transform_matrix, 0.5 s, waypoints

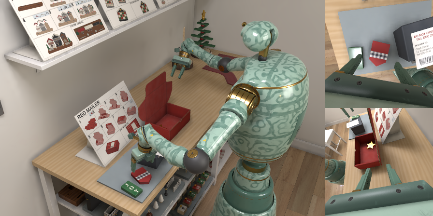R 611 -242 225, 0 71 -71, 100 0 0, 43. L 413 425 105, 19 -9 -98, -36 -93 1, 93. Base. Camera -242 1354 1143, 43 -72 -54, -86 -52 1
right matrix: 0.001 1.000 0.002 0.611 0.706 -0.002 0.708 -0.242 0.708 0.001 -0.706 0.225; gripper: 0.043
left matrix: 0.914 -0.357 0.194 0.413 -0.347 -0.934 -0.086 0.425 0.212 0.011 -0.977 0.105; gripper: 0.093
base: 0.000 0.000 0.000

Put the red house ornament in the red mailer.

right matrix: 0.001 1.000 0.002 0.611 0.706 -0.002 0.709 -0.242 0.709 0.001 -0.706 0.225
left matrix: 0.913 -0.357 0.195 0.422 -0.347 -0.934 -0.083 0.421 0.212 0.008 -0.977 0.026
